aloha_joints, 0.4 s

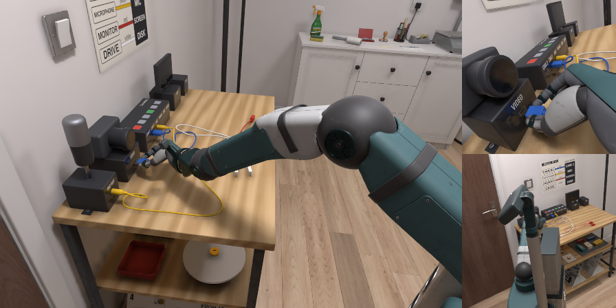R joints 89 57 75 -19 70, 115 -812 47, 58 -65 -49, -74 -68 3, 5, tips 13 34 124, 15 64 126, 7 45 62. Torso joints 480. Base. Camera 438 -185 525, -61 -57 -55, -70 71 5
[1.548, 0.989, 1.301, -0.337, 1.226, 0.06, 0.013, 0.034, 0.124, 0.015, 0.064, 0.126, 0.007, 0.045, 0.062, 0.480, 0.000, 0.000, 0.000]

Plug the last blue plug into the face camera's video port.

[1.550, 0.987, 1.307, -0.339, 1.225, 0.00, 0.015, 0.044, 0.121, 0.017, 0.053, 0.123, 0.007, 0.045, 0.062, 0.480, 0.000, 0.000, 0.000]
